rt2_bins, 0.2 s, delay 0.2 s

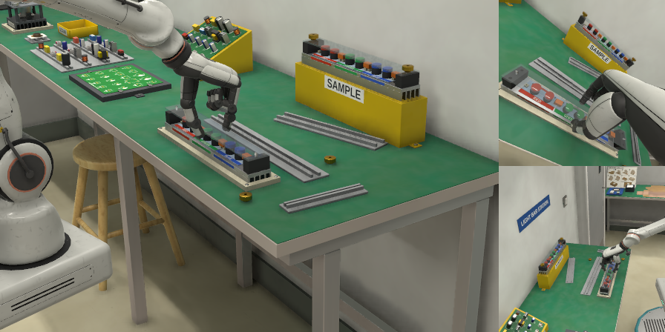R 524 -38 70, 4 0 -100, 97 -24 4, 28, tips 22 33 176, 22 100 178, 9 64 89, -14 60 80, -31 60 73. Base. Camera -588 -1281 688, 64 66 -39, 71 -71 -3

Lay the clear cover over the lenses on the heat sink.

0 128 127 128 128 128 128 231 128 128 128 128 128 128 128 128 128 128 128 128 128 128 128 128 128 128
